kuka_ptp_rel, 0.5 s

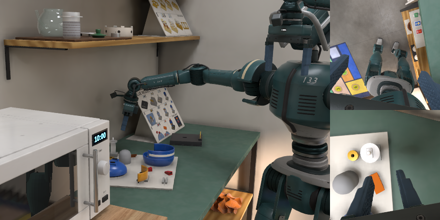R joints 66 90 -79 56 -84 65 -1, 341 -756 147, 19 -16 -97, -55 -84 3, 36. L joints 153 30 -111 97 -36 99 -119, 333 118 508, 0 0 -100, 0 -100 0, 110. Torso joints 492. Base. Camera 1262 796 619, -59 -78 -21, -80 60 2

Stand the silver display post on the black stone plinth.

R: PTP_REL {A1 0.02, A2 -8.48, A3 1.56, A4 -9.81, A5 -1.66, A6 -0.64, A7 4.97}
